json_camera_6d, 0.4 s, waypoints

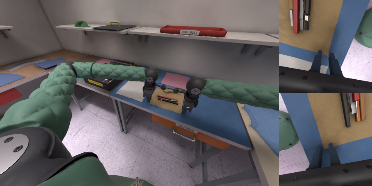R 282 116 598, 3 72 70, 44 -64 63, 19. L 70 49 674, 3 71 70, -43 64 -63, 20. Base. Camera 1270, 0 -76 -65
{"right": {"position": [0.282, 0.116, 0.598], "rotation": [-0.899, -0.284, 0.334, 0.437, -0.637, 0.635], "gripper": 0.019}, "left": {"position": [0.070, 0.049, 0.674], "rotation": [0.902, 0.282, -0.328, -0.432, 0.642, -0.633], "gripper": 0.020}, "base": [0.000, 0.000, 0.000]}

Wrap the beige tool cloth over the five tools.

{"right": {"position": [0.282, 0.129, 0.611], "rotation": [-0.899, -0.286, 0.332, 0.437, -0.639, 0.633], "gripper": 0.019}, "left": {"position": [0.070, 0.064, 0.685], "rotation": [0.902, 0.283, -0.328, -0.431, 0.642, -0.633], "gripper": 0.020}, "base": [0.000, 0.000, 0.000]}
